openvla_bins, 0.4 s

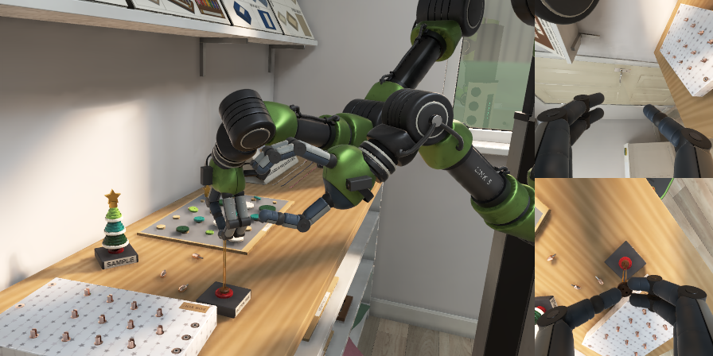R -79 103 825, -5 96 29, 51 27 -81, 8, tips 0 -12 127, 12 13 131, -12 13 131. L 0 17 595, -96 16 -22, 9 95 30, 53, tips 0 35 145, 12 -35 146, -12 -35 146. Base. Camera 1265, 4 -96 -26

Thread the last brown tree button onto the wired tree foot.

128 135 130 128 128 128 0 128 128 128 128 128 128 128 128 128 128 128 128 128 128 128 108 128 128 128 128 128 128 128 128 128 128 128 128
